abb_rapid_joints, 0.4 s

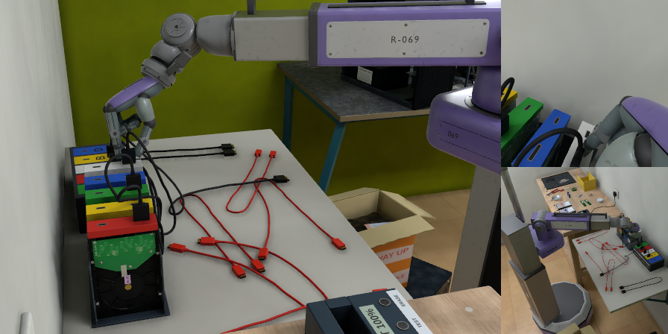R joints 45 86 112 38 -61 -29, 608 -368 187, 15 35 -93, 94 -33 2, 0, tips 16 34 121, 16 66 123, 7 33 70, -8 29 64, -17 31 57. Torso joints 705. Base. Camera 971 518 604, -52 -74 -43, -82 57 2
MoveAbsJ [44.6,86.0,112.3,37.9,-61.4,-29.5], vmax, fine, tool0;
g_MoveTo 0.0;
Set_thumb [16.4,34.3,120.7];
Set_index [16.3,66.2,122.9];
Set_middle [7.0,32.5,69.8];
Set_ring [-8.1,28.6,64.1];
Set_little [-17.3,30.7,56.7];
Set_torso [704.7];
Set_base [0.0,0.0,0.0];

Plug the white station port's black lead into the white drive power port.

MoveAbsJ [44.7,85.4,118.2,38.4,-62.5,-31.8], vmax, fine, tool0;
Set_thumb [21.4,72.8,97.2];
Set_index [24.2,20.3,99.9];
Set_middle [7.0,32.4,69.7];
Set_ring [-7.8,28.9,62.4];
Set_little [-17.0,30.9,57.6];
Set_base [0.0,-0.1,0.0];
